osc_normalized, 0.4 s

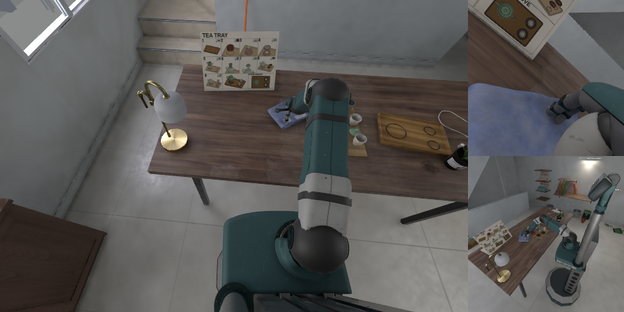R 751 -114 27, 10 -1 -99, 98 -19 10, 96, tips 16 -5 123, 21 106 124, 4 106 126. Base. Head 0 60. Camera 6 173 848, 50 0 -87, 0 -100 0

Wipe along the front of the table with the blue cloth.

[-0.602, 0.052, -0.003, -0.001, 0.000, -0.023, -1.00, -0.007, 0.007, 0.003, 0.000, 0.000, 0.000, 0.000, 0.000, 0.000, 0.000, 0.000, 0.000, 0.000, 0.000]
